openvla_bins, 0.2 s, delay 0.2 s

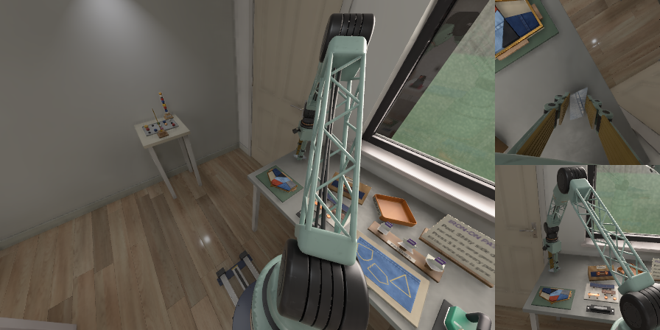R 373 -74 1190, 0 72 69, 5 -69 72, 42. Base. Camera 808, 0 -73 -68

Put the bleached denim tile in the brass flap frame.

102 142 109 128 87 90 60 128 128 128
